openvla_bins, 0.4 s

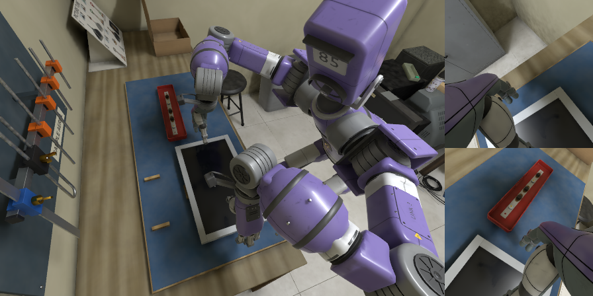R -72 -45 745, 7 88 47, -34 -42 84, 88, tips 15 1 124, 21 105 123, 4 103 124, -13 93 122. L 31 185 568, -22 26 94, -27 -94 19, 88, tips 15 -1 125, 21 -104 124, 4 -103 125, -12 -94 121. Base. Camera 660, 4 -62 -78

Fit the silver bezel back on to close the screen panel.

130 70 109 140 126 132 213 128 128 128 128 116 131 128 117 129 128 128 128 151 119 73 116 131 124 215 128 128 128 128 140 130 128 139 129 128 128 128 128 128 128
